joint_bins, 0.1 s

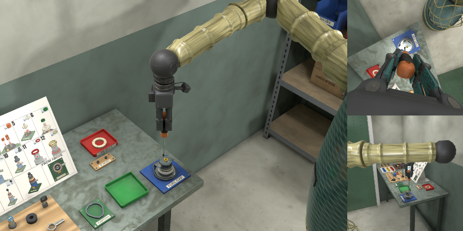R joints 94 61 78 118 89 83 -137, 640 -291 250, -3 -1 -100, -22 97 0, 31. Torso joints 812. Camera 410 780 1201, 14 -75 -64, -98 -22 4

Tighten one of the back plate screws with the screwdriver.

128 128 128 127 128 127 128 50 128
